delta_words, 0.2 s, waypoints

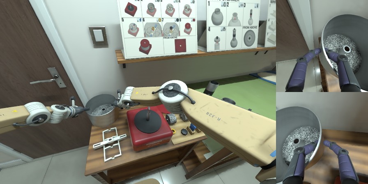R -155 508 498, -37 69 62, 91 15 38, 6, tips 0 -11 146, 0 11 146. L -370 508 443, 4 69 72, 98 -15 9, 1, tips 0 8 147, 0 -10 147. Base. Head -14 38. Camera 616, 0 62 79, 100 0 0

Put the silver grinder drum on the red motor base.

R right 0 close 4t500499500i500496500 L right 0 close 1t500486492i500522488 E500500
